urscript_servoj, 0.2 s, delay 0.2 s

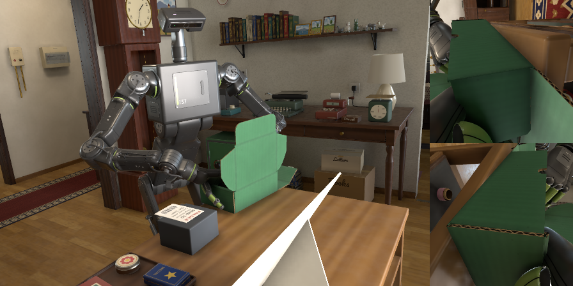R joints 27 45 -44 99 81 -37 -96, 512 -136 24, 72 17 -68, -20 98 3, 22, tips 10 10 124, 21 48 120, 6 47 119, -12 46 116, -25 51 105. L joints 22 37 -55 115 12 -39 -32, 469 63 24, 78 6 -62, -10 100 -2, 0, tips 15 -38 123, 21 -50 125, 4 -50 124, -12 -48 122, -28 -48 109. Torso joints 420. Base. Camera 1386 -718 490, -82 52 -25, 55 83 -7
servoj([0.4769, 0.7794, -0.7719, 1.7271, 1.4093, -0.6485, -1.6830]) # right
rq_move(196) # right
set_thumb([0.010, 0.010, 0.124]) # right
set_index([0.021, 0.048, 0.120]) # right
set_middle([0.006, 0.047, 0.119]) # right
set_ring([-0.012, 0.046, 0.116]) # right
set_little([-0.025, 0.051, 0.105]) # right
servoj([0.3918, 0.6488, -0.9620, 2.0041, 0.2061, -0.6824, -0.5554]) # left
rq_move(255) # left
set_thumb([0.015, -0.038, 0.123]) # left
set_index([0.021, -0.050, 0.125]) # left
set_middle([0.004, -0.050, 0.124]) # left
set_ring([-0.012, -0.048, 0.122]) # left
set_little([-0.028, -0.048, 0.109]) # left
set_torso([0.420])
set_base([0.000, 0.000, 0.0000])

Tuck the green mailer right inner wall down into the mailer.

servoj([0.4492, 0.7822, -0.7512, 1.7272, 1.4663, -0.6177, -1.7621]) # right
rq_move(198) # right
set_thumb([0.010, 0.011, 0.124]) # right
set_index([0.020, 0.048, 0.121]) # right
set_middle([0.006, 0.048, 0.118]) # right
set_ring([-0.013, 0.047, 0.115]) # right
servoj([0.3780, 0.6544, -0.9669, 1.9789, 0.1919, -0.6396, -0.5645]) # left
rq_move(254) # left
set_thumb([0.017, -0.065, 0.111]) # left
set_index([0.018, -0.026, 0.111]) # left
set_middle([0.004, -0.048, 0.123]) # left
set_ring([-0.012, -0.045, 0.121]) # left
set_little([-0.027, -0.047, 0.109]) # left
set_base([0.000, 0.000, -0.0003])
